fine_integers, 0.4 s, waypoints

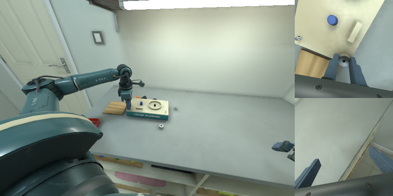R 451 -203 153, 69 -18 -70, -26 -96 -1, 110. L 393 429 74, 1 0 -100, -75 -66 0, 24. Base. Head 39 34. Camera 99 55 440, 65 52 -56, 62 -78 0
45057,-20287,15332,27939,-3808,11684,11000,39277,42915,7357,28636,-12888,130,2422,0,0,0,6729,5889

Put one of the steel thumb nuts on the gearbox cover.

45059,-20287,15332,27938,-3808,11683,11000,39309,42884,6971,21771,-22644,156,41,-12,4,0,6707,5884
